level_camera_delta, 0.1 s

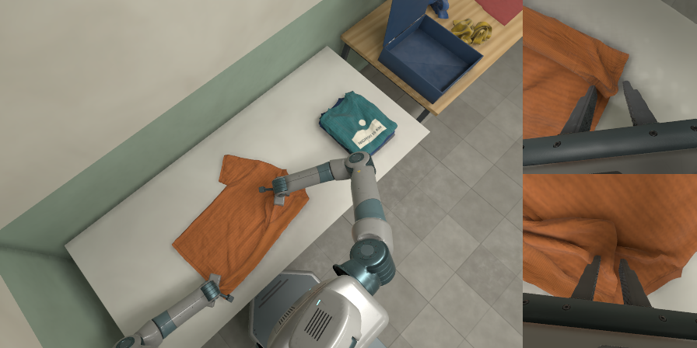R 81 1595 465, 2 99 11, 13 -11 99, 34. L -225 1604 28, -6 100 7, -22 5 -97, 48. Base. Camera 2425, -1 94 35, 100 1 0

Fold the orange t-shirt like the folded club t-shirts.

R500486501500500500500 L500488501500500500500 B500500500
